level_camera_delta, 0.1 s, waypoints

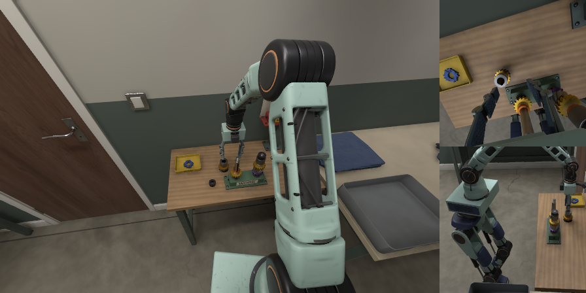R 58 618 536, 0 100 -1, 99 0 14, 74. Base. Camera 750, 0 72 69, 100 0 0

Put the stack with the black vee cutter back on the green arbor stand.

R466525507501499500500 B500500500
